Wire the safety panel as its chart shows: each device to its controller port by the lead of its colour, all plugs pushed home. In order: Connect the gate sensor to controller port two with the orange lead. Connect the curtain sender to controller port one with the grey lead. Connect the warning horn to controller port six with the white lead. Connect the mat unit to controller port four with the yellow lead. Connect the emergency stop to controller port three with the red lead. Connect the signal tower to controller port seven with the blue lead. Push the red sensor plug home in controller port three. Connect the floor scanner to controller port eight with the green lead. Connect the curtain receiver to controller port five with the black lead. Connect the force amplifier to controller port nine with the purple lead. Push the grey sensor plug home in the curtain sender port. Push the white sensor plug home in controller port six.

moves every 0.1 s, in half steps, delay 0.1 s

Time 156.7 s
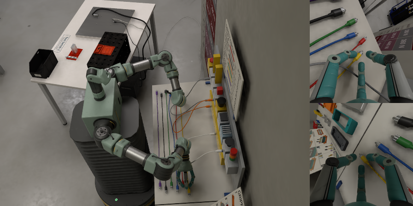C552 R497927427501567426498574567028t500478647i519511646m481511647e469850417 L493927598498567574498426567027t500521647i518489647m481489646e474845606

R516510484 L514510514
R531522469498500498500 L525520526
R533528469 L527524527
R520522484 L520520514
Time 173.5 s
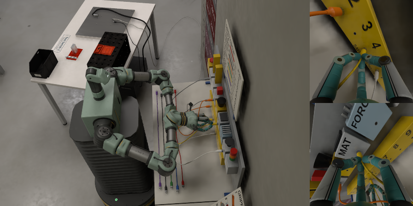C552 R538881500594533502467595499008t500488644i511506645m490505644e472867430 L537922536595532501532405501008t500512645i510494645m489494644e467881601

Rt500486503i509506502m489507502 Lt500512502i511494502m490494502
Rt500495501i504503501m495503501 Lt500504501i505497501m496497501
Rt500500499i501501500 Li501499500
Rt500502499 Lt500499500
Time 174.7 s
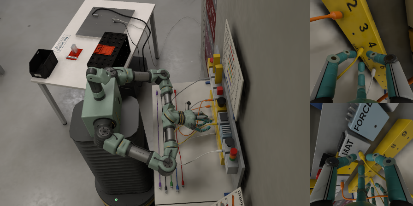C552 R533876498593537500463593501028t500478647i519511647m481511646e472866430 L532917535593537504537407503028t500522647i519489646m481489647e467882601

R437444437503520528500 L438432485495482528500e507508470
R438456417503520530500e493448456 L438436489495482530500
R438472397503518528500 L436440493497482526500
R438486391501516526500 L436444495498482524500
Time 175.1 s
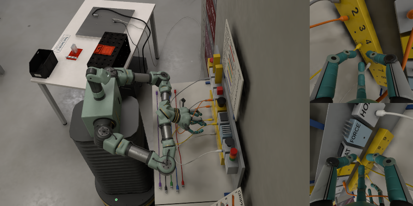C552 R522869485585552491448585508028t500478647i519511647m481511646e471858424 L521906534584552512551415510028t500522647i519489646m481489647e467884596

R442494399502514522500 L442454495498486520500e495532452
R450498411502512518500 L450460495498490516500e528456477
R455498423502512514500 L456462497498492512500e558380499
R454500417502512516500 L452458501498490514500e572318503
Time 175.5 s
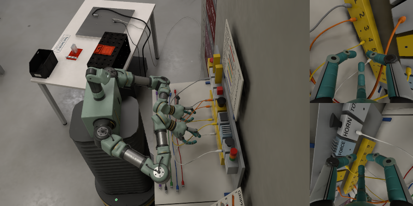C552 R513869467577562486440579514028t500478647i519511647m481511646e463850409 L512899532578561516559421515028t500522647i519488646m481489647e470880590

R446500407502514518500 L444456507498486518500e560300493
R446504407502520518500 L442458523498480518500e538306487
R448510421502526514500 L443466543498472514500
R459520449500534508500 L453480571498464510500e500352506
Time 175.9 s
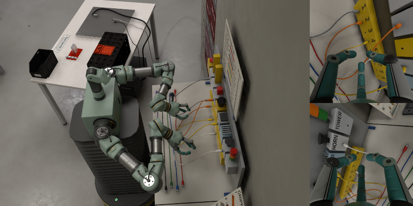C552 R504870451569569478434572522028t500478647i519511647m481511646e452845397 L502892535570567523564426522028t500522647i519488646m481489647e479845589

R468526475498540504500e508446508 L464494597500458506500e490370516
R476532492498544500500e525424528 L472498615500454504500e481394530
R476528494498546500500e531414539 L474498620500452502500e479428540
R474532491498546500500e531418547 L472500619500452500500e479454548
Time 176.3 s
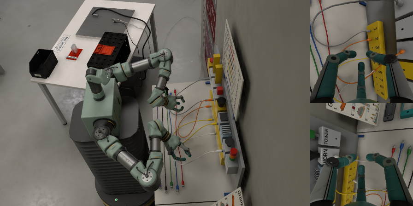C552 R499876447560570462441572537028t500478647i519511647m481511646e455833400 L496892554560569540557428539028t500522647i519488646m481489647e476825594

R474532487498546500500e533428553 L472500615502452500500e477468552
R474532485498548498500e533442555 L474500616502452500500e475476558
R474530487498548498500 L474500616502452500500e473482563
R474532489498546500500 L474502616502454500500e471488567
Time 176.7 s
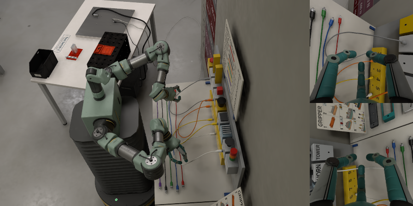C552 R494882444548569445455573552028t500478647i519511647m481511646e460821409 L492892575546569556543427553028t500522647i519488646m481489647e472819604

R476532492498546500500 L474500618502454500500e467494569
R476532490498546500500 L474500618502454500500e463498573
R476532490498546498500 L474500616502452498500e458508579
R478538490498544498500 L476506608502454498500e461516573
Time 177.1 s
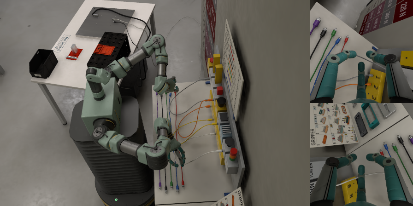C552 R490888441530568433471573561028t500478647i519511647m481511646e465817418 L487893596528568568526427563028t500522647i519488646m481489647e465818617

R482544490498542500500 L478516596502458498500e467524561
R488558492500536500500 L487536572502464500500e483532540
R494574494500530500500 L493558546502470500500e502552518
R500590496500524500500e526584514 L500582518502474500500
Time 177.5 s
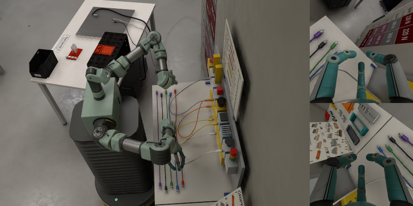C552 R487898440514567427487574566028t500478647i519511647m481511646e470822423 L484899611512567573511426567028t500522647i519488646m481489647e461823626

R504600498500520500500e524598514 L504594500502480500500
R506604498500518498500 L506604490502482500500
R506606500500516498500 L506604488500484498500
R504590500500514498500 L504590488500486498500
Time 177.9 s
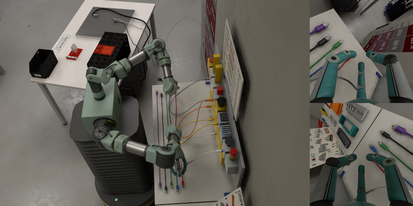C552 R488917439505567426495575566028t500478647i519511647m481511646e474839426 L485917611502566575502425566028t500522647i519488646m481489647e466838622

R502572500500512500500 L504570492498488498500
R500540500 L502542494
R498518500
L498502498500500500500
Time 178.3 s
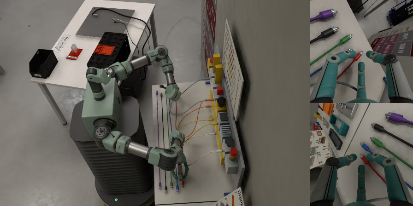C552 R489927439501566425499575566028t500478647i519511647m481511646e474847428 L486927610498567575498425567028t500522647i519488646m481489647e468845619

R498498500
hold
L498498500
hold
hold
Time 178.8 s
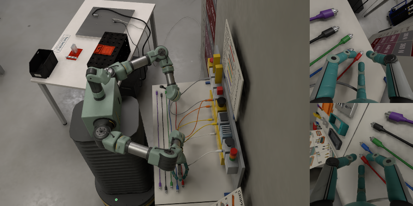C552 R489927439501567425499575567028t500478647i519511647m481511646e474847428 L486927610498567575498425567028t500522647i519488646m481489647e468846619

R500498500 L498498500
hold
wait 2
R514508484 L516508516
R529520471e486538478 L529520531
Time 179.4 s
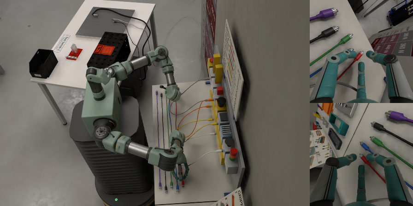C552 R489927439501567425499575567028t500478647i519511647m481511646e474847427 L486927610498567575498425567028t500522647i519488646m481489647e468846619

R531526471 L529526531
R520522484 L518522516498500500500
R512516496502500498500 L510516502
R508512500 L508512500
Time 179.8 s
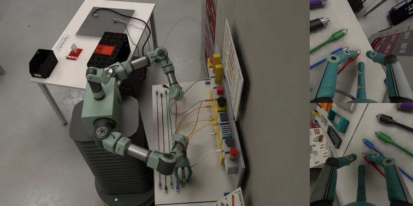C552 R494932435501567425498575567028t500478647i519511647m481511646e472853425 L490932614498567574498426567028t500522647i519488646m481489647e466851621

R510510500 L510510500
R512510500 L510508500
R514508500 L512506500i499499501
R512504500 L508504498
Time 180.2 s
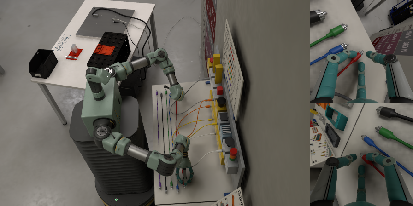C552 R496934435501567426499574567027t500478647i519510646m481511646e472856425 L492934614498567574498426567028t500522647i519489646m481489647e466853620

R502504502 L502504496
R494506504t500502500i498499500m502499500 L492506494t500497500i498501500m502501500
R492506504t500504499i496498499m504498499 L492506496t500496499i495502498m505502498
Rt500509497i490496496m510496496 Lt500491496i490505495m511505495
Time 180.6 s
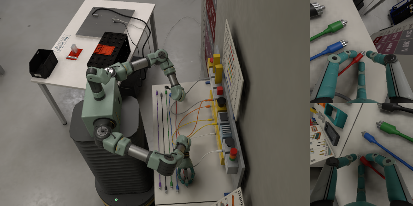C552 R497935436502567426499574567024t500479647i518508646m482509646e472856426 L493935613498567574498426567025t500521647i518491646m481491646e467854620

Rt500513495i485494493m515493493 Lt500499500i500499500m501499500
R496500500t500498501i502503502m498503502 L498500500t500502501i502497502m498497502
Ri504505503m496505503 Li503496503m497496503
R496498500t500498501i498501500m502501500 Lt500497501i503496502m497496502
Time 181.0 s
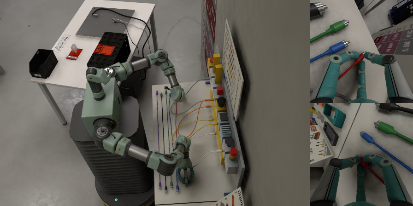C552 R497936436501567426499574567014t500486645i514506645m485506645e473857426 L493935613498567574498426567018t500518646i515493645m485493645e467854619

Rt500508497i491497496m510497496 Lm497497501
Rt500513494i486493492m515493492 Lt500495500
Ri486494493 Lt500498499i498500500m503500500
Rt500507497m514495493 Lt500495497i492503497m508503497
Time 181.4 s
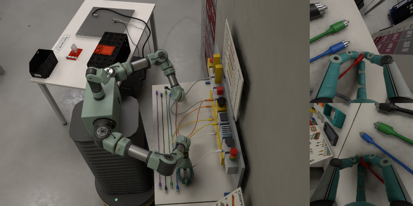C552 R497936436501567426499574567009t500490643i513505644m487505645e472857426 L493935613498567574498426567016t500514647i515493645m485493645e467854619

Lt500491495i486506494m514506494
Lt500490495i484507492m515507492
Ri486494493m514495493
R498492500 L498492500
